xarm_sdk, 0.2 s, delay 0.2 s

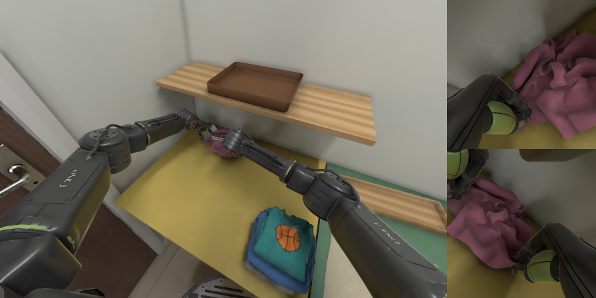R 628 26 29, 9 -2 -100, 98 -17 9, 0, tips 15 38 126, 22 51 126, 4 51 127, -13 47 121, -28 49 109. L 707 175 23, 5 0 -100, -96 28 -5, 0, tips 15 -43 124, 22 -50 126, 4 -47 125, -12 -47 121, -28 -49 109. Base. Head 8 45. Camera 105 12 583, 70 9 -71, 14 -99 0
right.set_servo_cartesian([628.2, 25.8, 28.7, 174.6, 0.1, 79.9])
right.set_gripper_position(0)
right.move_thumb(15.4, 37.5, 126.3)
right.move_index(21.6, 51.3, 125.8)
right.move_middle(4.0, 51.3, 126.9)
right.move_ring(-12.5, 46.7, 121.5)
right.move_little(-27.7, 48.7, 109.4)
left.set_servo_cartesian([706.6, 174.5, 23.4, -177.3, 1.0, -106.5])
left.set_gripper_position(0)
left.move_thumb(14.6, -43.3, 124.4)
left.move_index(21.9, -50.1, 125.6)
left.move_middle(4.3, -46.6, 125.0)
left.move_ring(-12.4, -46.9, 121.4)
left.move_little(-27.9, -49.4, 109.2)
base.move(0.0, 0.0, 0.0)
head.move(7.8, 45.2)

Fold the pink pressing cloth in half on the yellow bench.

right.set_servo_cartesian([623.7, 23.0, 35.5, 174.2, 0.0, 79.9])
right.move_thumb(16.3, 60.4, 118.4)
right.move_index(20.5, 42.6, 122.1)
right.move_middle(4.6, 44.9, 123.7)
right.move_ring(-12.5, 47.5, 121.5)
right.move_little(-27.6, 49.4, 109.4)
left.set_servo_cartesian([703.5, 176.6, 31.8, -176.4, 1.0, -106.4])
left.set_gripper_position(2)
left.move_thumb(16.4, -58.7, 118.6)
left.move_index(20.2, -40.1, 121.6)
left.move_middle(4.5, -42.8, 123.0)
left.move_ring(-12.4, -46.8, 121.4)
left.move_little(-27.8, -49.6, 109.2)
base.move(-0.1, 0.0, 0.0)
head.move(7.8, 45.3)
